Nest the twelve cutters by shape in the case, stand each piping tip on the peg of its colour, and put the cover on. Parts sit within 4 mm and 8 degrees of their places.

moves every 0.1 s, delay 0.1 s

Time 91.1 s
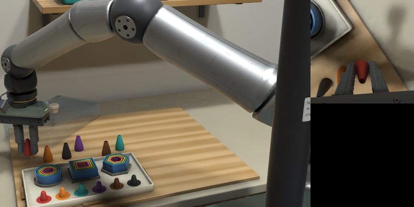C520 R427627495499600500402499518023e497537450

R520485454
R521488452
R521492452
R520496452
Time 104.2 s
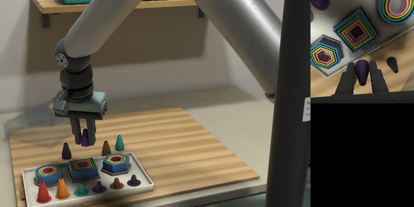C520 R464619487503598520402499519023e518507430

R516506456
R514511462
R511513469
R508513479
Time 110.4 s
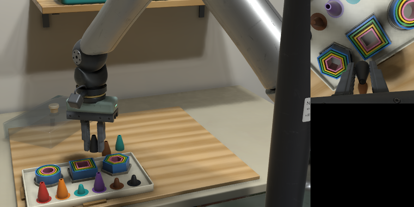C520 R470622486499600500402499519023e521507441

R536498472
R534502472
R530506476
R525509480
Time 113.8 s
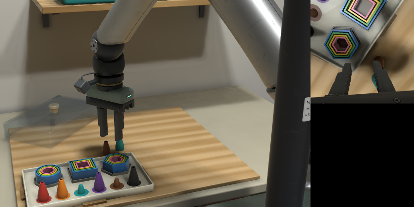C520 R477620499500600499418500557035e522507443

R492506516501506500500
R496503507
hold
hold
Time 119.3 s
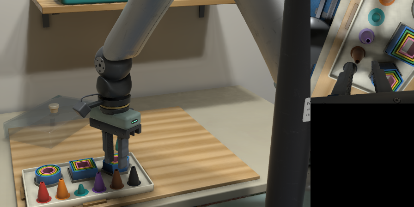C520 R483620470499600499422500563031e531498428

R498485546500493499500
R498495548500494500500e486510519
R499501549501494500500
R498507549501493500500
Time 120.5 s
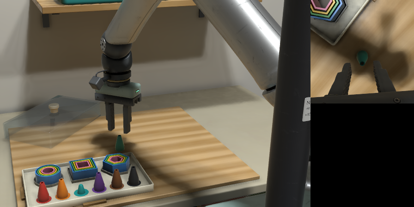C520 R481623516500600499410500543036e520512453

hold
hold
R500511500
R500522500
R500527500
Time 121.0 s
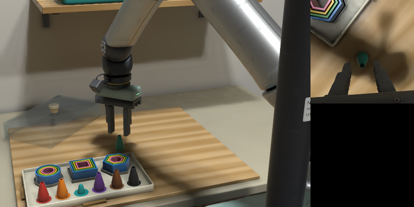C520 R481626516500600500410500543036e519512454

R500525500
R500517500
R500508500
R500502500
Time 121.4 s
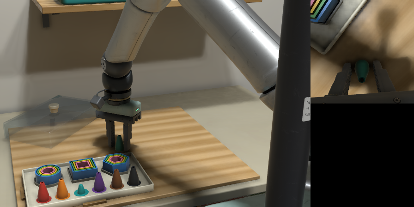C520 R481635516500600500410500543036e516517457

hold
R500500500500500500483
hold
hold
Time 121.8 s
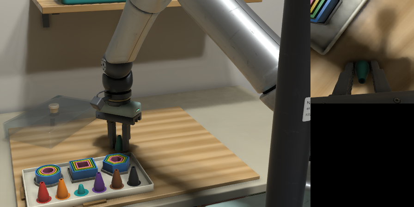C520 R481635516500600500410500543023e516517457

hold
R500499500
R500492500
R498483499
R490475495
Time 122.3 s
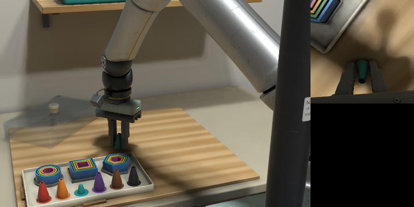C520 R481633516499600500410500543023e516516457

R480472490
R471471484
R466472478
R467475470
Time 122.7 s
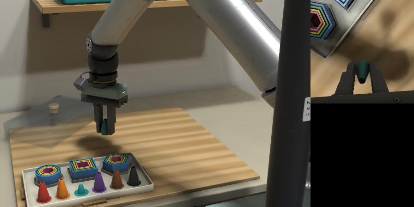C520 R471620510500600500410500543023e517513451

R472479462
R481485455
R489491451
R497497448
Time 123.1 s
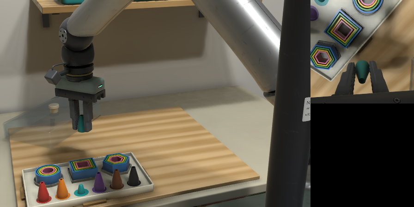C520 R460612492500600500410500543023e517509440

R503504448e510488472
R508512450
R510518454
R509523463
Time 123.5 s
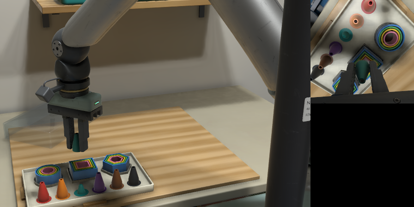C520 R462615470499600500410499543023e522504428

R506525473
R503522483
R501516492
R500509497
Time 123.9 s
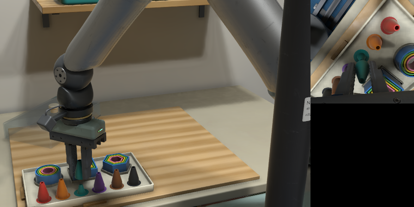C520 R464625459500600500410500544023e521504424

hold
hold
hold
R500506500
R500512500499500500500
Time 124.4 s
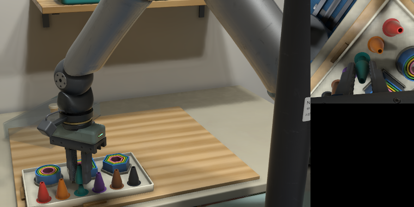C520 R464626459500600500410500543023e520505424

R500514500
R500512500
R500509500
R500506500500500500510
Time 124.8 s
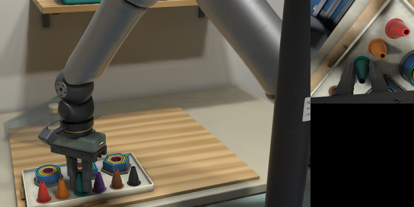C520 R464632459500600499410500543023e517508425

R500502500500500500507
hold
hold
hold
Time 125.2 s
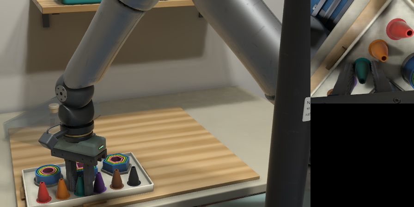C520 R464633459500600499410500543030e516508426

R500497500
R500491500
R500481500
R499473502501499499504
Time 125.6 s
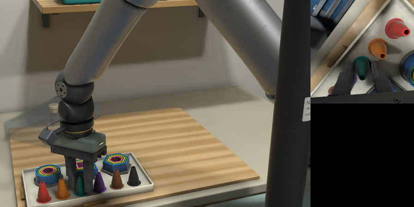C520 R464630459500600499410500544030e517507425

R496468514504496498500
R492469528507494497503
R488476540510491496500
R485485546512490495504
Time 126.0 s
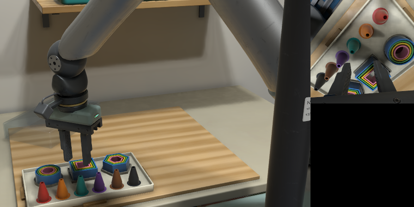C520 R461617467503600507407500537037e521504424

R483490550513490496500
R483493551513489497500
R484494551513489497500
R483495551513490498500e481518505
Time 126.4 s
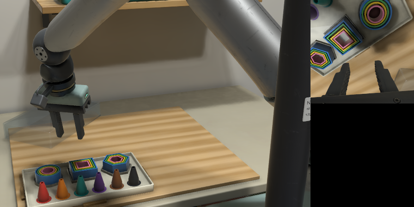C520 R454612490506596526402500521041e514510427

R482496551513490499500e481519506
R482497551514489499500e483518510
R482498551514489499500
R482499550513489500500
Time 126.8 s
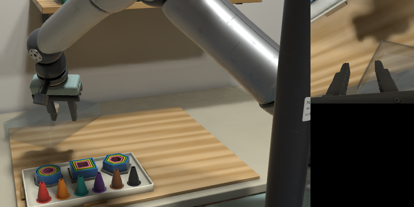C520 R447611512503589546400500505041e506518431

R482499551513489501500
R482499551513490502500
R480501550513490502500
R480503549513489502500
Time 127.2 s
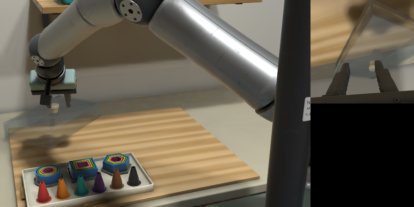C520 R438610535494578562401500489041e500526438

R483504544512490503500
R486504536510492503500
R490504526507494502500
R493505516505496502500
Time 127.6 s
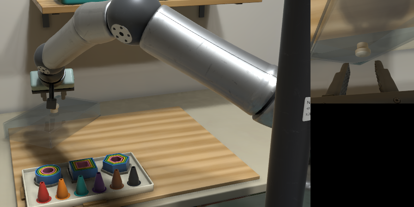C520 R431612553483567572403501476041e496537446

R497503508
hold
hold
hold
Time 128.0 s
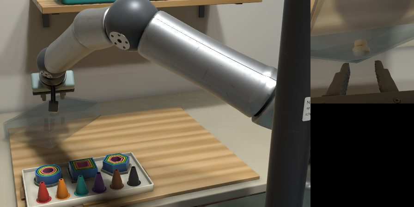C520 R430613556480564574404500474041e495540448

R499506500
R499513501
R500516501
R501515501
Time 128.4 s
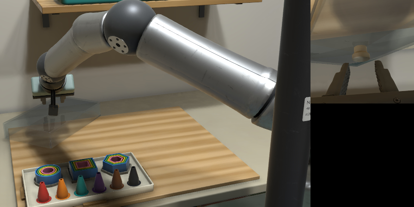C520 R430617556480564574404500474041e494542448

R500510500
R499506500
hold
hold
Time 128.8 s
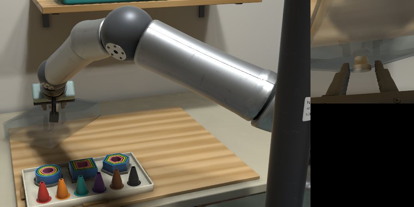C520 R430621556480564574404500474041e492545448

R501500500500500500481
hold
R500500500
hold
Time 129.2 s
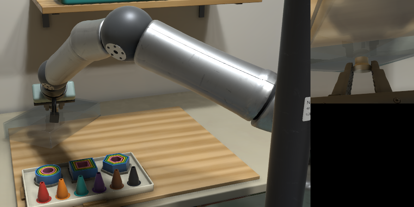C520 R430621557480564574404500474029e492545448

R500499500
R502494497500501500500
R505489493500502500504
R513486483500505500500
R520486473500508500500
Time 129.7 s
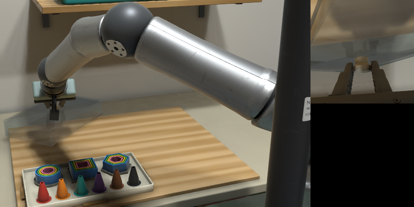C520 R432618554482565574403500476029e493543447

R524486465501510500500
R527486462501511500500
R528486460500512500500
R527485459500512500500
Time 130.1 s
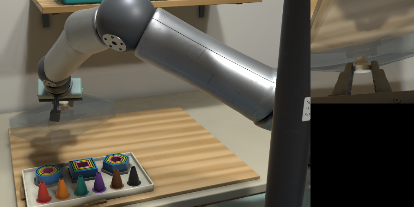C520 R443612539493564576400499491029e493536429

R526486458500512500500
R525486457500512500500
R524487456500512499500
R522487456500512499500
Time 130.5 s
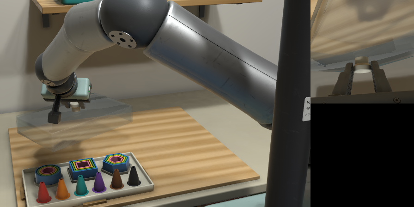C520 R454606520506565576400499509029e497530410

R520488455500512500500
R518489453500512500500
R515491452500512499500
R512494451501512499500
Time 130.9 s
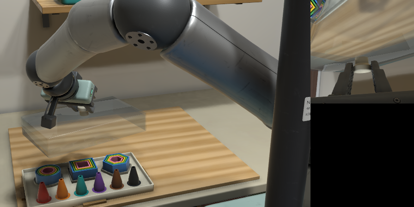C520 R463601500520565573404499527029e503527395

R507502451501512500500e510501478
R503511453500512500500e507497491
R501519464500510500500e500501499
R500524474500508500500
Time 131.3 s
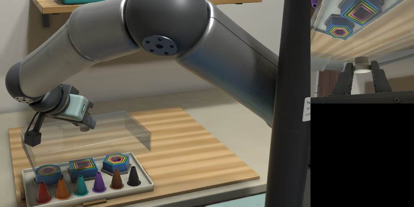C520 R465604479533565569410499544029e508526385

R500522485500506499500
R500516492500504500500
R501508496500502500500
hold
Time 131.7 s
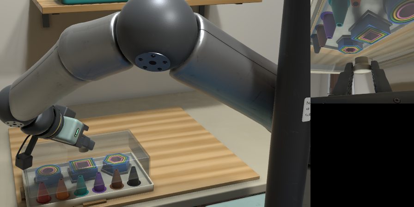C520 R466612473539564566414499551029e505531384

hold
hold
R500505501
R500511501
R500511500
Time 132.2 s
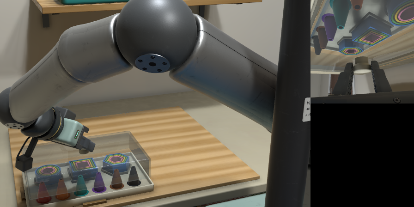C520 R466613473539564566414500551029e504532384

R500508500
R500507500
R500507500
R500504500
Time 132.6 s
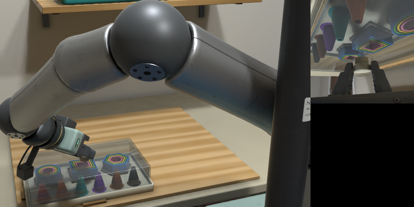C520 R466618473539564566414500551029e502534384

R500501500
hold
hold
R500500500500500500512
hold
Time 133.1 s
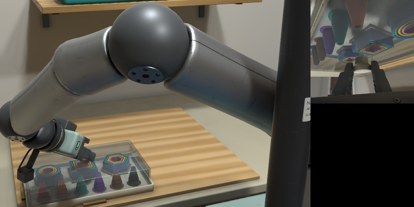C520 R466619473539564566414500551029e502535384

R500496500
R500491500
R500481500
R500471500500500500539
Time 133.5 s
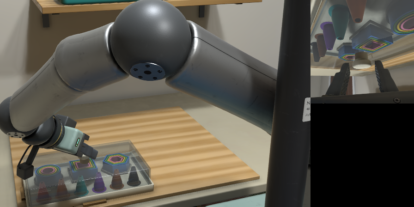C520 R466616473539564566414500551041e503534384

R501465500
R500464500
R500471500e511483506
R500482500e507488506
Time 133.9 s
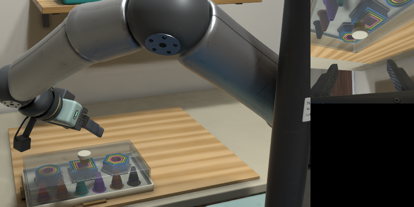C520 R466601473539564566414500551080e508526385

R500492501
R500498500
hold
hold
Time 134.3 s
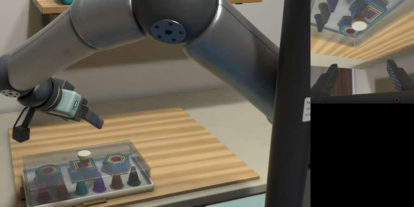C520 R466597473539564566414500551080e510523387

hold
hold
hold
hold
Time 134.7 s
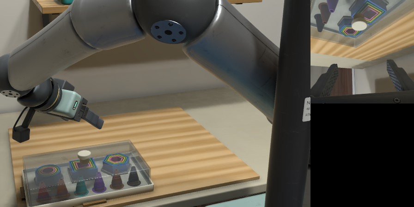C520 R466597473539564566414500551080e510523386

hold
hold
hold
hold
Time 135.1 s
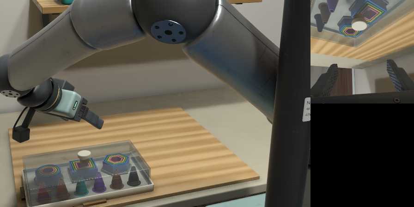C520 R466597473539564566414500551080e510523386

done
